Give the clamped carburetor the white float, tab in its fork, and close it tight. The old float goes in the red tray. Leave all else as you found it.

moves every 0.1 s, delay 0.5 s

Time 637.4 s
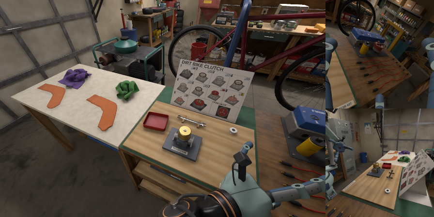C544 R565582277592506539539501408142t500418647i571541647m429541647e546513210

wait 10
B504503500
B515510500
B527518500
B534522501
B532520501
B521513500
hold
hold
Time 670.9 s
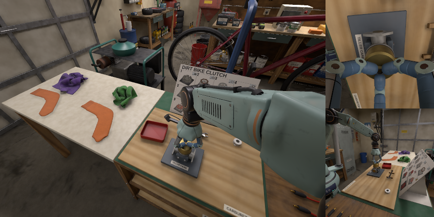C544 R523625322500600500581500559008t500488632i511506632m490506632e540527244

R500500500500449500500
R500500500500448499500
R500500500500448499500
R500500499500450499500
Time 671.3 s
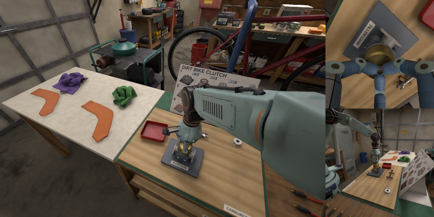C544 R523625322500600501517499598008t500488632i511507632m490506632e540527244

R500500499500449500500
R500500500500449500500
R500500500500448499500
R500500499501448499500
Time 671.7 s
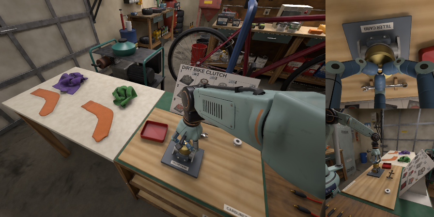C544 R523625322500600500443500582008t500488632i511507632m490506632e540527244

R500500499500448499500
R500500499500449499500
R500500500500449500500
R500500500500449500500
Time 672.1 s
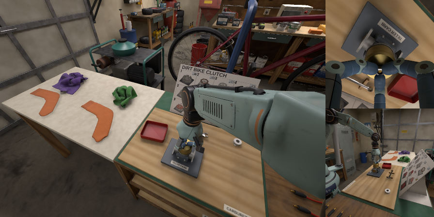C544 R523625322499600500402499521008t500488632i511507632m489506632e540527244

R500500499501449499500t500504498i494495496m507496496
R500500499501448499500
R500500500500453500500t500503499i496496497m505497497
R500500500500472500500t500501499i498499499m502499499
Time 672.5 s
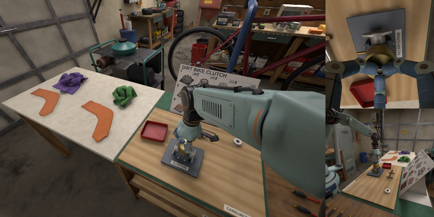C544 R523625322500600500415500447008t500488632i510507632m489506632e540527244

R500500500500496500500t500499499i501501500m499501500
R500500500500523500500t500497499i503502500m497502500
R500500500500544500500t500496500i504503500m496503500
R500500500500553501500t500497500
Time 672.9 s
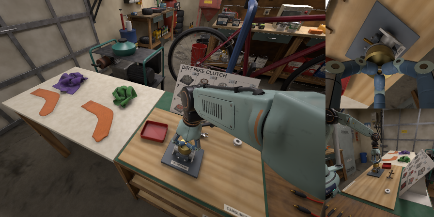C544 R523625322500600500476500403008t500488632i510506632m489506632e540527244

R500500500500554501500t500498500
R500500500500554500500
R500500500500554500500t500499500i501500500m499501500
R500500500500555501500
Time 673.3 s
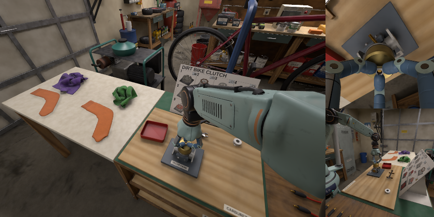C544 R523625322500600500486500401012t500486632i512507632m488507632e540527244

R500500500500555501500
R500500500499554501500
R500500500499553501500
R500500500500555501500
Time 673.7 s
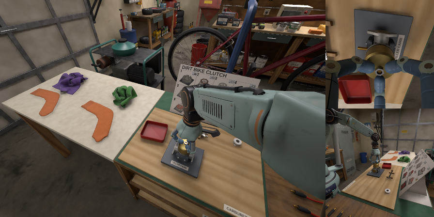C544 R523625322500600500419500441019t500483632i515509632m485509632e540527244

R500500500500555501500
R500500500500554501500
R500500500499554500500
R500500500499554500500
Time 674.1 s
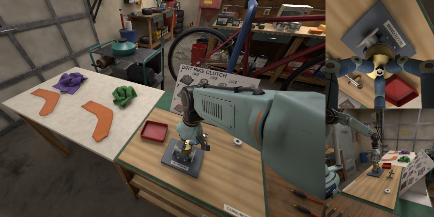C544 R523625322500600500402500518020t500482632i516509632m484509632e540527244

R500500500500554501500
R500500500500554501500
R500500500500554501500
R500500500500555500500
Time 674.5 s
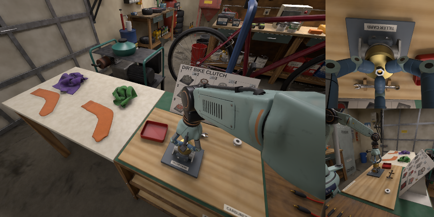C544 R523625322500600500446499584020t500482632i516509632m484509632e540527244

R500500500500555500500
R500500500500554501500
R500500500500553501500
R500500500500554501500
